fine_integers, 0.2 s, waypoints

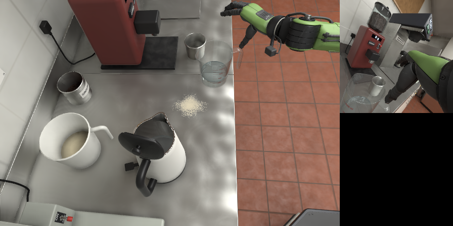R 559 -631 1120, 49 -35 -80, 50 -64 58, 96, tips 15 -12 123, 21 106 124, 4 106 125, -13 107 122. Camera 635 7 1706, 15 -48 -87, -99 -10 -11
55897,-63070,111982,24005,9057,4716,9600,1456,-1214,12293,2104,10582,12412,397,10636,12531,-1253,10675,12161

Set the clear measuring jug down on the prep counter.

55380,-62559,112259,24378,8865,7241,9600,1463,-1242,12324,2100,10578,12414,393,10631,12533,-1256,10666,12164
